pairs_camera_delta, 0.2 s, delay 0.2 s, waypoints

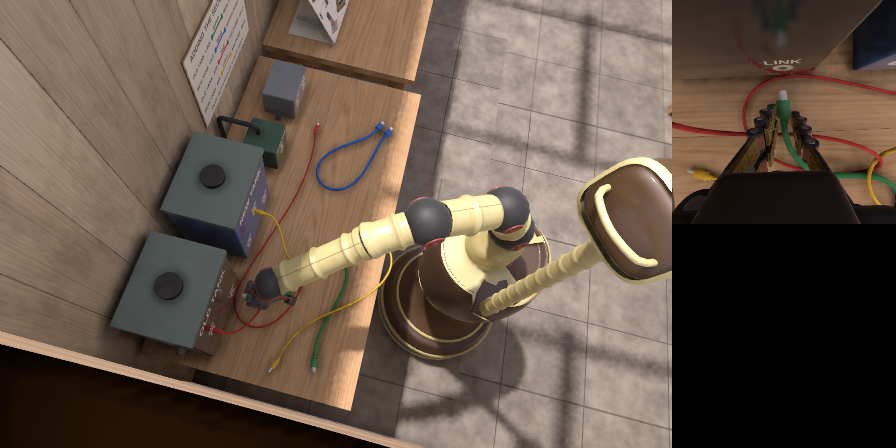R -245 228 1389, -30 28 91, 25 -90 36, 20. Base. Camera 1454, 5 -36 -93

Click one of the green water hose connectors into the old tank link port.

position x=-10 y=-5 z=+1 rotation rx=+0.2 ry=-0.6 rz=-0.6 grip=-20 | base forward=+0 left=+0 turn_left=+0.0
